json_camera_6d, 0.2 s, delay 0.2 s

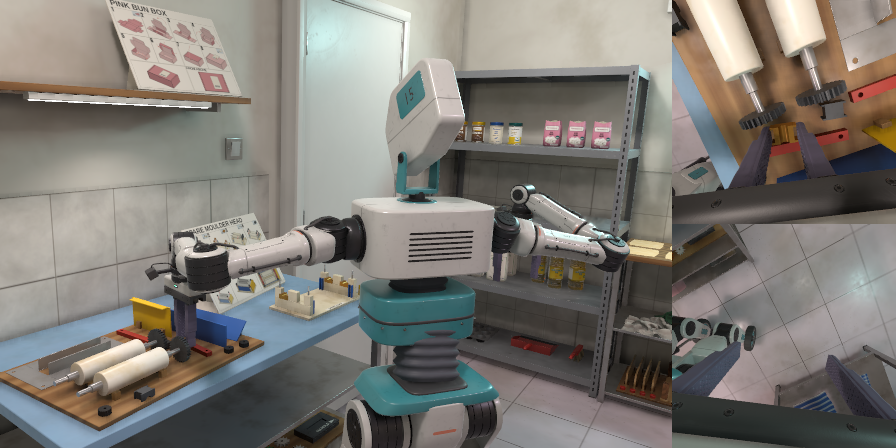R 565 162 1699, -3 98 19, 95 -3 32, 128. L -395 304 1421, -3 98 19, -71 -16 68, 37. Base. Camera 635, 3 -98 -19
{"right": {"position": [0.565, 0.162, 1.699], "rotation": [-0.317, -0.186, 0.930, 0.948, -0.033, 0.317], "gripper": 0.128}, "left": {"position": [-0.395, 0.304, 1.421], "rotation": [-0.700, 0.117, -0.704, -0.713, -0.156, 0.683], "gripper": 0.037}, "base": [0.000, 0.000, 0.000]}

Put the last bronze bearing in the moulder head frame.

{"right": {"position": [0.565, 0.163, 1.699], "rotation": [-0.317, -0.185, 0.930, 0.948, -0.033, 0.317], "gripper": 0.128}, "left": {"position": [-0.361, 0.248, 1.470], "rotation": [-0.701, 0.117, -0.704, -0.713, -0.153, 0.685], "gripper": 0.027}, "base": [0.000, 0.000, 0.000]}
